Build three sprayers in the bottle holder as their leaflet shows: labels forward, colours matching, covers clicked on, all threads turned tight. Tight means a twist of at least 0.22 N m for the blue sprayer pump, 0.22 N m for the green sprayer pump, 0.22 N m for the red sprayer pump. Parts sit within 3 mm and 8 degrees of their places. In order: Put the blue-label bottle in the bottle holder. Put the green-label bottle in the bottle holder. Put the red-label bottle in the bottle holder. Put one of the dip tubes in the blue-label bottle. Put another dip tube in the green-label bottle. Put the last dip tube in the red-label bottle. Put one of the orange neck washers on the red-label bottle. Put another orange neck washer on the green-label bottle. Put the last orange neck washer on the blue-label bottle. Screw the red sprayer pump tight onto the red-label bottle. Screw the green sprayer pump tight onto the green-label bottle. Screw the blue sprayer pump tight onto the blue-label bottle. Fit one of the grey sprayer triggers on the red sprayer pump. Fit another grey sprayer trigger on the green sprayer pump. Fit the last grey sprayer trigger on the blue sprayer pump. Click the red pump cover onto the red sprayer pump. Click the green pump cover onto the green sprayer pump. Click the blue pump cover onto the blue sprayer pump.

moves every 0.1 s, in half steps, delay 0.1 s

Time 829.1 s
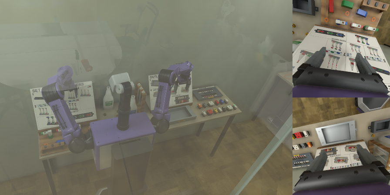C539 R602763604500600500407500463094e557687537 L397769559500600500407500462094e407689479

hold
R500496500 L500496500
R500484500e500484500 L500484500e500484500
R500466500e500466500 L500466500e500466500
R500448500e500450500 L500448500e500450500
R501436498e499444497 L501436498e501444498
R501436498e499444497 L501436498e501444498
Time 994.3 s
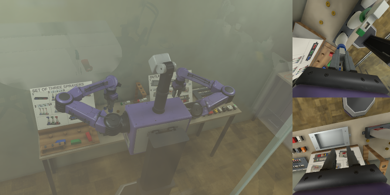C539 R592768592500600500407500462034e662713544 L472770549500600500569500427016e416711486

hold
hold
hold
L500502500500498500524
hold
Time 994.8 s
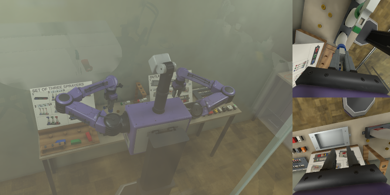C539 R592768592500600500407500462034e662714544 L472770549500600500561500421016e416712486

hold
hold
L503492499500494500500
L501482498500484500500
L501472498500460500500
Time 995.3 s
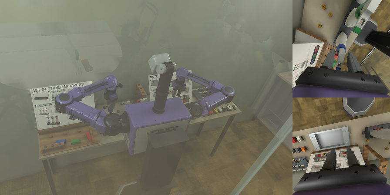C539 R592768592500600500407500462034e662714544 L472770549500600500563500422040e416712487

L500472500500430500500
L500476500501400498500e503474495
L500486500502380501500e504474497
L500494500500368500500e504476497
L500500500500364500500
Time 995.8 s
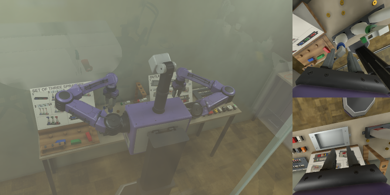C539 R592768592500600500407500462034e662713544 L472765549500600500597500475040e417707486

L500500500500362500500
L500500500500362500500
L500500500500364500500e508470498
L500500500500364500500
L500500500500364500500
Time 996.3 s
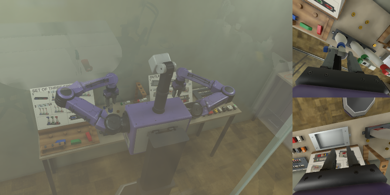C539 R592768592500600500407500462034e662713544 L472765549500600500570500571040e418700485

L500498500500362500500e509468496
L500498500500362500500
L500500500500364500500
L500500500500364500500e515464497
L500500500500364500500
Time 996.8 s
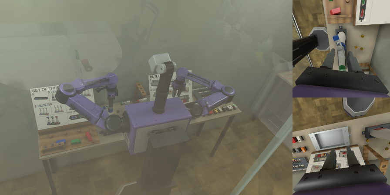C539 R592768592500600500407500462034e662713544 L472765549500600500474500597040e421693485

L500498500500362500500e517464498
L500498500500362500500
L500500500500362500500
L500500500500364500500e529454497
L500500500500364500500
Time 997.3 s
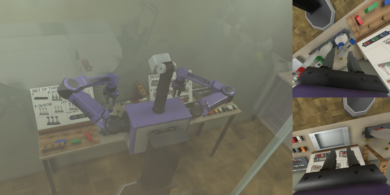C539 R592768592500600500407500462034e662713544 L472765549500600500404500526040e426684484

L501500498501364498500e533454497
L498500499500362500500
L500498500500364500500e544450498
L500498500500364500500
L500498500500364500500e555452500
